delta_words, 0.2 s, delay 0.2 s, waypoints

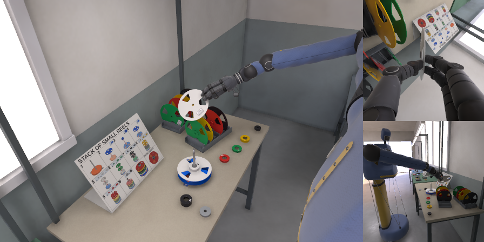R 100 720 1224, -88 46 -13, -31 -76 -57, 0, tips 0 -10 176, 15 9 177, -15 9 178. Base. Camera 1040, -3 58 81, 100 4 0

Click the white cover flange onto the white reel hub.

R down 37 near 118 tipnear 19 ccw 2 tipleft 12 open 1t500527484i500479489m500477488 B500500500
